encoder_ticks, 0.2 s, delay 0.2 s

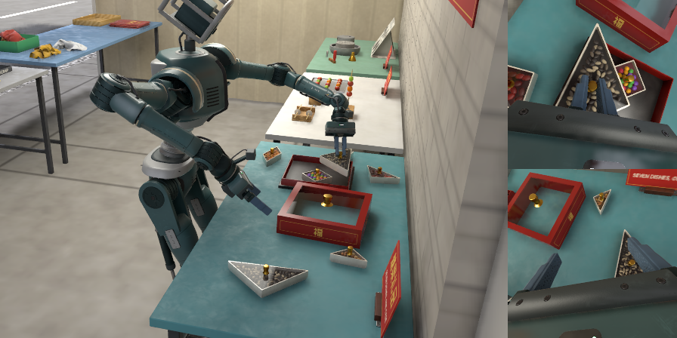R joints 35 113 -63 117 -40 21 -56, 388 -439 207, 63 33 -70, 47 -88 1, 110. L joints 72 48 -85 75 -66 57 -62, 563 208 120, 15 -59 -79, -97 -25 1, 15. Torso joints 456. Base. Camera 658 -1761 903, -20 89 -41, 97 23 3
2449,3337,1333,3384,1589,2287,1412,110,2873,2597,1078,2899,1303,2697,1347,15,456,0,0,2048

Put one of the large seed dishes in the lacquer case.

2450,3337,1332,3384,1590,2288,1411,110,2841,2577,1077,2869,1298,2677,1312,1,456,0,0,2048
